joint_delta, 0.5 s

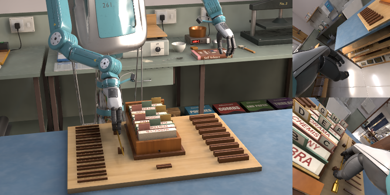R joints 36 17 -32 59 0 -61 56, 583 -290 57, 0 0 -100, 86 -51 0, 49, tips 14 21 124, 21 99 126, 5 70 125. L joints 12 75 -32 112 44 -47 43, 423 401 181, 0 0 -100, -100 0 0, 29, tips 15 -25 124, 21 -69 125, 4 -69 125. Torso joints 481. Base. Camera 1792 -977 690, -77 52 -36, 57 82 -3

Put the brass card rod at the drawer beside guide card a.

R428521502634480434527498t497501500i496502499m502501500 L499501500501500501501500t500500500i500500500m500500500 B500500500
